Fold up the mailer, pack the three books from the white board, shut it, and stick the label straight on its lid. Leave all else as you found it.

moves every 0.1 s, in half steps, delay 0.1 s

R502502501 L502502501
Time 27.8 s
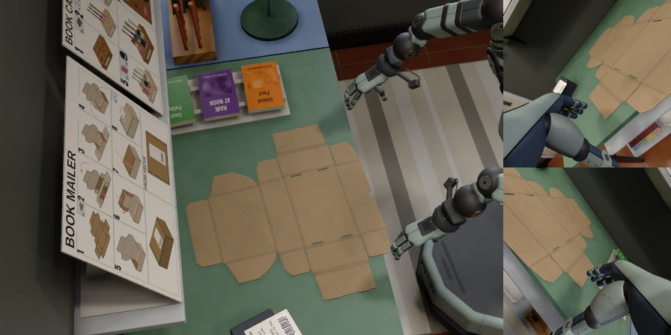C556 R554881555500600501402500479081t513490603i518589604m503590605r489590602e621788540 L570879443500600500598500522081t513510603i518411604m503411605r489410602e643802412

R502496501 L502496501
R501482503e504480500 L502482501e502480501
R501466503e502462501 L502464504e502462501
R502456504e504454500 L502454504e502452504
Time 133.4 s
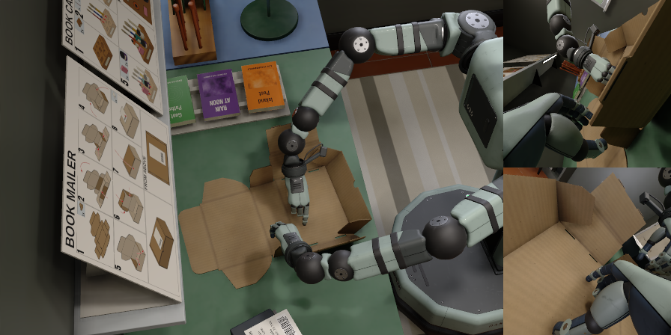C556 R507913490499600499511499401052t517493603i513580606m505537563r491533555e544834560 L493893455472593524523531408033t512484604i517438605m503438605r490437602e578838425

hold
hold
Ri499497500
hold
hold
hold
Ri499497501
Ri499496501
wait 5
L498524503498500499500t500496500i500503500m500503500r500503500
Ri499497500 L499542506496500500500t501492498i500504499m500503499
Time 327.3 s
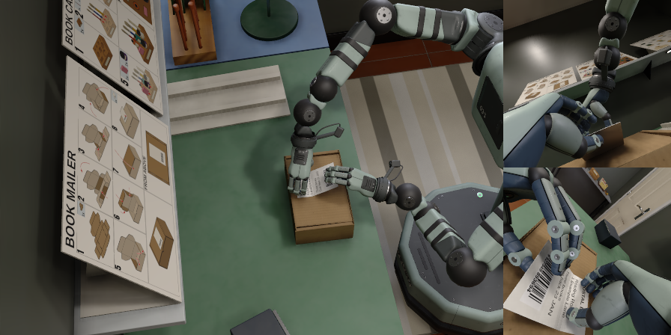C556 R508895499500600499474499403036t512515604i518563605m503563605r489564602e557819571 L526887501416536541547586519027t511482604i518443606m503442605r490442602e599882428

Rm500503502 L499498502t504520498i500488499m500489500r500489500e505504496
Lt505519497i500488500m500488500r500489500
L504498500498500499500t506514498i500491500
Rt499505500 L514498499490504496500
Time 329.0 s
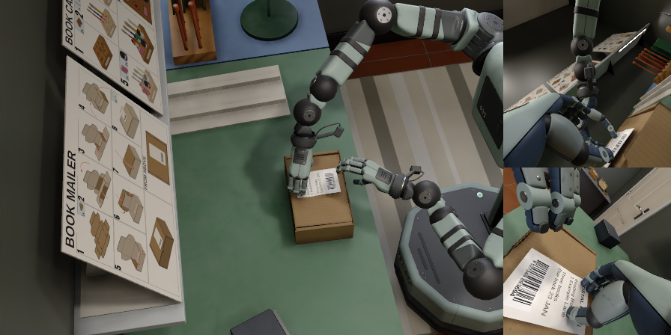C556 R508895499500600499474499403035t513516605i518563605m503563605r489564602e557819571 L537884499425559531554581477059t513497604i518425605m503425605r490425602e603866414

L497504501
hold
Rt499503499m500501501 L499502502
hold
hold
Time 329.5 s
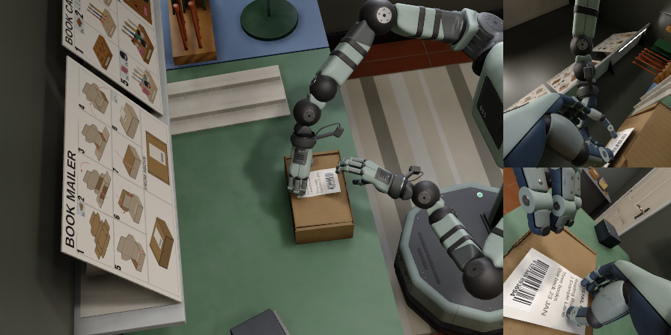C556 R508895499500600499474499403036t513516605i518563605m504565605r489564602e557819571 L536884499425558531554581477059t513497604i518425605m503425605r490425602e603866414

R503496502 L511498474500502500500i500499500m500499500r500499500
R508480502m499501501 L524494446t500504500i500496500m500495500r500495500
R534474502t500499500m499500500 L534488422502502501500t500507500i500492500m500492500r500492500
R562482505m500498500 L540484412500502500500t500510500i500490500m500490500r500491500
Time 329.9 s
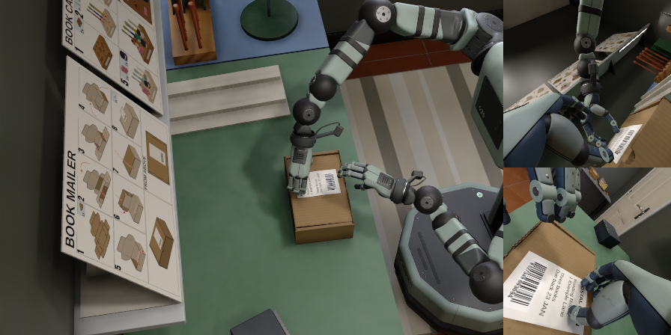C556 R509893499501600500474500403033t512518604i518563605m503565606r489564602e559816573 L539883491425559532554581476064t513499604i518422605m503422605r490422603e612861405

R554502507t501497501 L533480405498498496500t500510499m500489500r500490500
R529520506m500499500e497506512 L523480401496492491500t500507499i500494499
R508532502m500499499 L511482401495486485500m500496500
R501532503 L508482404494482482500
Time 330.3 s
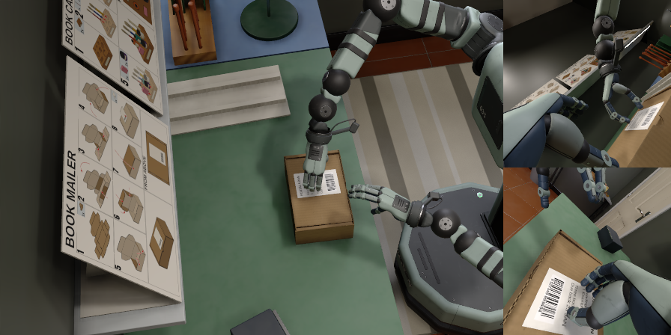C556 R518893500500600499474500403035t512515605i518563605m503564606r489564602e559814576 L544879472426561529556579477081t513509604i518413605m503411605r490411603e629852397

R501520503 L509482416495484485500
L508486434496488488500
R502516504t500501500 L501494463
R501512503 L499500490499498497500
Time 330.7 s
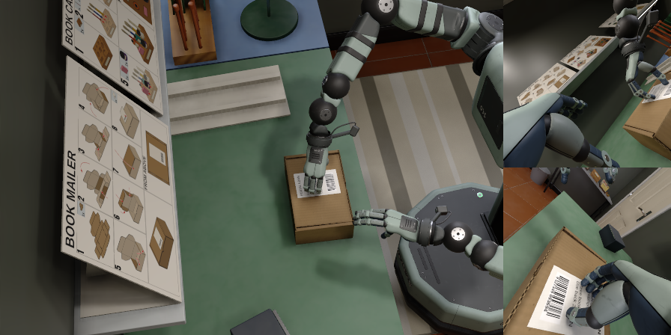C556 R518895500500600499474499403036t512515605i518563605m503563605r489564602e559816576 L546875452431570518568571482081t512511603i518411604m503410605r490410603e649845393

R501496506 L499504502
R507478504m500501501
R534470507
R559482508
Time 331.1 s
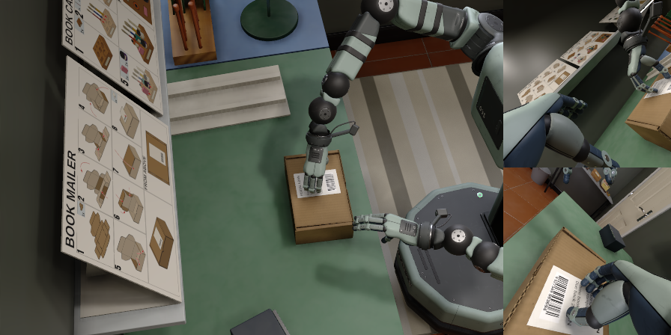C556 R519893500501600500474500403035t513516605i518563605m503563605r489564602e560813578 L545876452432571518568571482081t512511603i518411604m503410605r490410603e649845393

R550504507
R526522504
R508532502
R503532502
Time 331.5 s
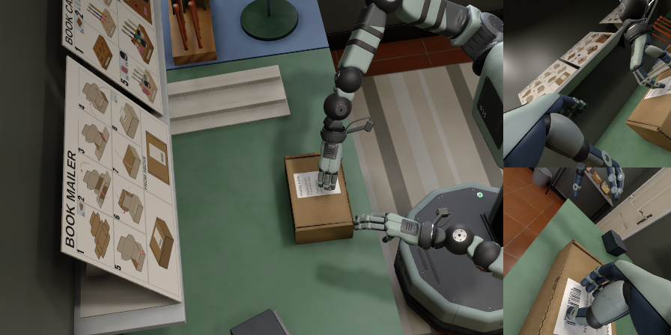C556 R528894501500600500474500403035t513516605i518563605m503564606r489564602e561813580 L546875452431571518568571482081t512511603i518411604m503410605r490410603e649845393

R502520501
Rm500501500
hold
hold
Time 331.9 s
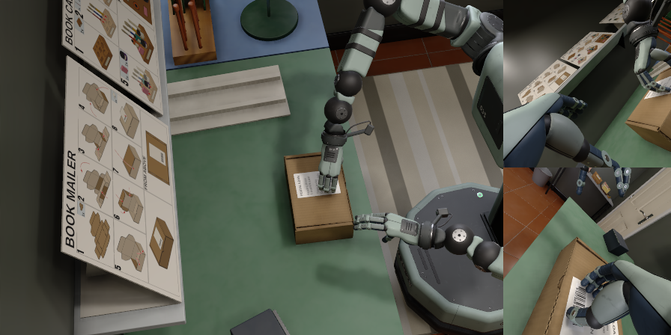C556 R528896500500600499474499403035t512515605i518563605m503563605r489564602e560813579 L546875452431571518568571482081t512511603i518411604m503410605r490410603e649845393

hold
hold
Rm500502501
hold
L500502504
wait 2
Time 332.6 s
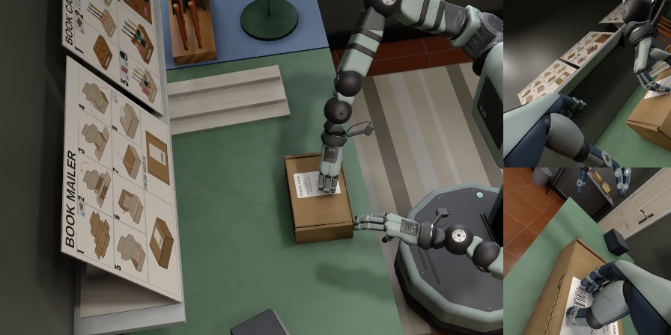C556 R528896500500600499474499403035t512515605i518563605m503563605r489564602e560813579 L546875452431571518568571482081t512511603i518411604m503410605r490410603e648845393

L501502503
hold
R501512506t500498500i500501500m500505501r500502500
R503498507t500494500i500505500m500509501r500505500
R504482505t500489500i500508500m500514501r500508500
R502468501t500488500i500511500m500516500r500510500
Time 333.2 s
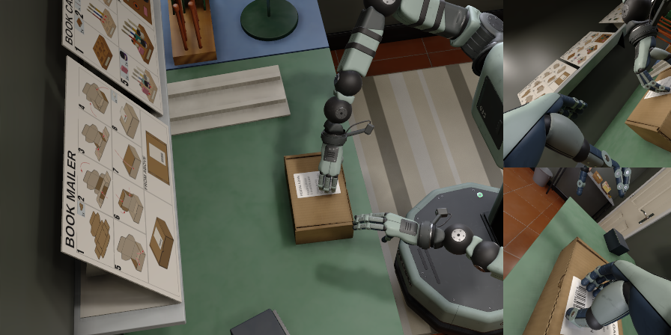C556 R528894501501600500474500403046t512510605i518568605m503571606r489568602e561812580 L546875452432571518568571482081t512511603i518411604m503410605r490410603e648845393

R501462506t500489500i500511500m500510499r500511500
R505462522497504501500t500490500i500511500m500507499r500511500
R507464537496512502500t500490500i500508501m500507500r501510500
R509470555495518504500t500490498i500508499m500509500r501511500 L502502504
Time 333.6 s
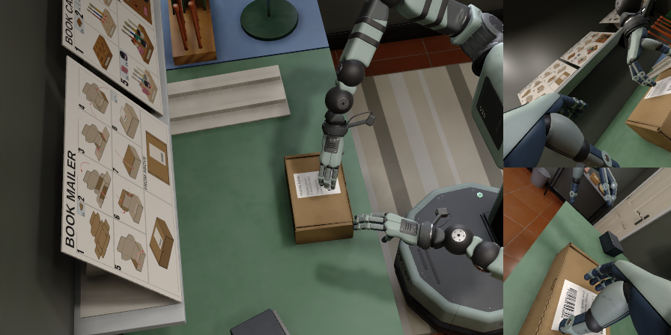C556 R528886504500600498470498405073t512497605i518582606m503583605r489582602e564807585 L546875452431571518568571482081t512511603i518411604m503410605r490410603e649845393

R510478567493520503500i500507498e528488573
R512482573493522503500e531494580
R512482573493522503500t500498500
R512482573493522503500
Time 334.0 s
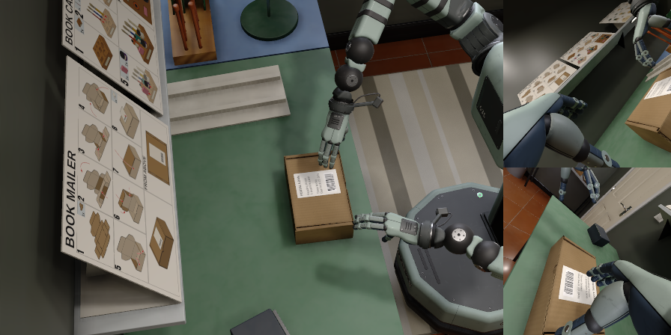C556 R531881519496600493456493411081t512490603i518589604m503589605r490589602e571805601 L546875452431571518568571482081t512511603i518411604m503410605r490410603e649845393

R512482573493522503500
R511482570495522504500
R510482572495522504500
R512482573493522503500
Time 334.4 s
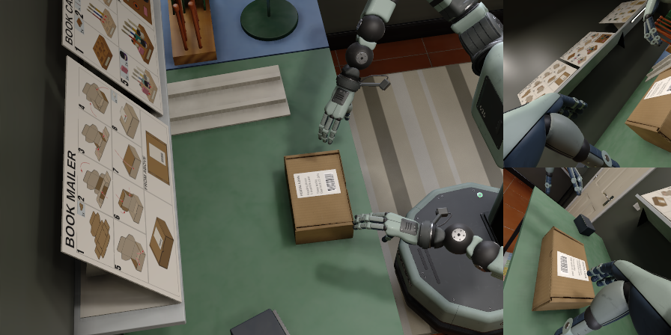C556 R533877534492599490442487420081t512490603i518589604m503589605r490589602e581807616 L546875452431571518568571482081t512511603i518411604m503410605r490410603e649845393

R513482571493522503500
R512484561496520502500
R508488547496514502500
R505494526497508501500
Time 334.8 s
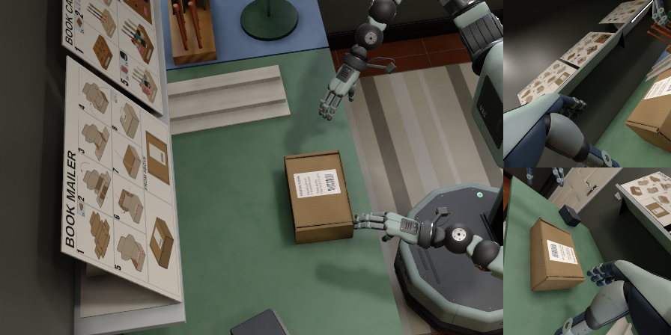C556 R535873546488598487431482429081t512490603i518589604m503589605r490589602e591812628 L546875452431571518568571482081t512511603i518411604m503410605r490410603e648845393

hold
hold
R501502498502500501500
hold
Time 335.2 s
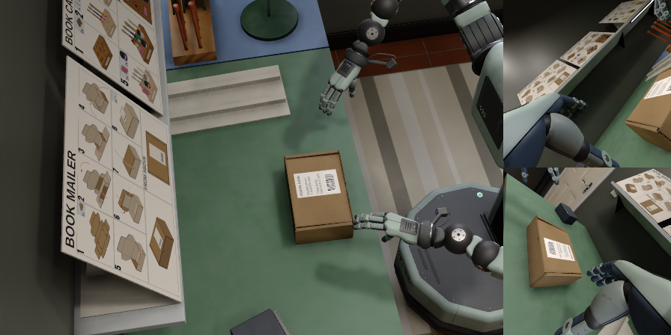C556 R535873547488598487430482430081t512490603i518589604m503589605r490589602e592812629 L546875452432571518568571482081t512511603i518411604m503410605r490410603e648845393

hold
hold
R502502501
hold
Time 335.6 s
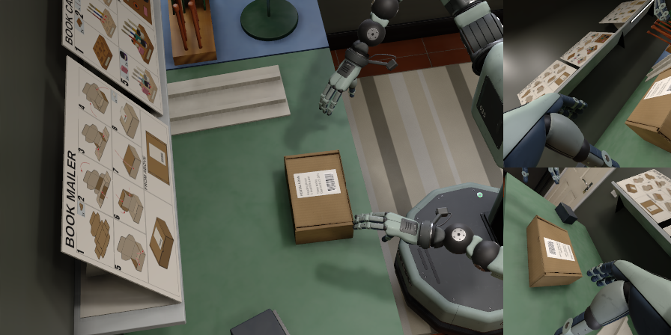C556 R535873547488598487431482430081t512490603i518589604m503589605r490589602e592812629 L546875452431571518568571482081t512511603i518411604m503410605r490410603e648845393

hold
hold
hold
hold
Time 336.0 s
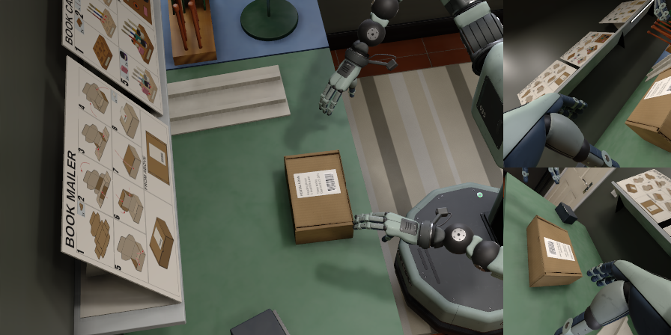C556 R535873547488598487430482430081t512490603i518589604m503589605r490589602e592812629 L546875452431571518568571482081t512511603i518411604m503410605r490410603e648845393

done
